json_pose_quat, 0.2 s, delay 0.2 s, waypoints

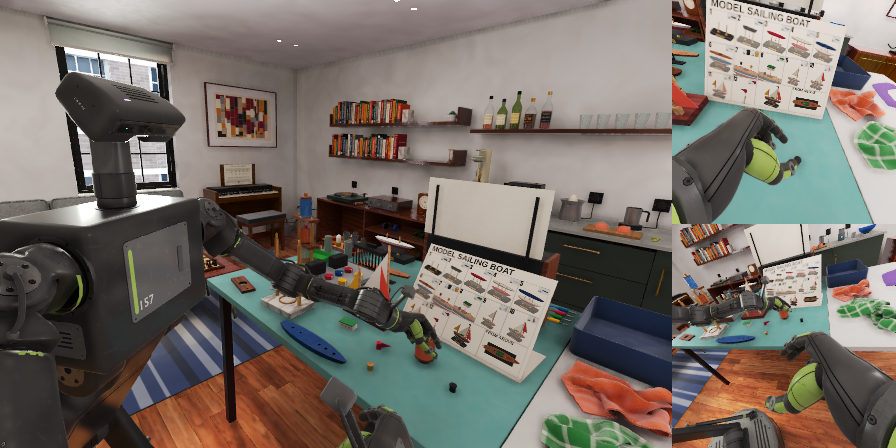R 478 -141 1011, -59 51 -63, 65 76 1, 68, tips 15 5 125, 24 88 126, 6 88 126, -10 40 66, -22 39 59. L 651 278 893, 67 -24 -70, -33 -95 1, 17, tips 15 -24 124, 15 -68 125, 6 -44 74, -10 -40 66, -21 -39 59. Base. Camera 517 -506 1404, -17 96 -24, 98 18 3
{"right": {"position": [0.478, -0.141, 1.011], "rotation": [0.404, -0.309, -0.847, -0.153], "gripper": 0.068, "thumb": [0.015, 0.005, 0.125], "index": [0.024, 0.088, 0.126], "middle": [0.006, 0.088, 0.126], "ring": [-0.010, 0.040, 0.066], "little": [-0.022, 0.039, 0.059]}, "left": {"position": [0.651, 0.278, 0.893], "rotation": [0.069, 0.910, -0.150, 0.381], "gripper": 0.017, "thumb": [0.015, -0.024, 0.124], "index": [0.015, -0.068, 0.125], "middle": [0.006, -0.044, 0.074], "ring": [-0.010, -0.040, 0.066], "little": [-0.021, -0.039, 0.059]}, "base": [0.000, 0.000, 0.000]}

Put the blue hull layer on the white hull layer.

{"right": {"position": [0.478, -0.142, 1.011], "rotation": [0.403, -0.310, -0.847, -0.153], "gripper": 0.069, "index": [0.024, 0.089, 0.125], "ring": [-0.010, 0.040, 0.065], "little": [-0.021, 0.039, 0.059]}, "left": {"position": [0.676, 0.276, 0.832], "rotation": [0.039, 0.918, -0.090, 0.383], "gripper": 0.019, "thumb": [0.015, -0.023, 0.124], "index": [0.015, -0.070, 0.125], "ring": [-0.010, -0.041, 0.067], "little": [-0.021, -0.039, 0.060]}}
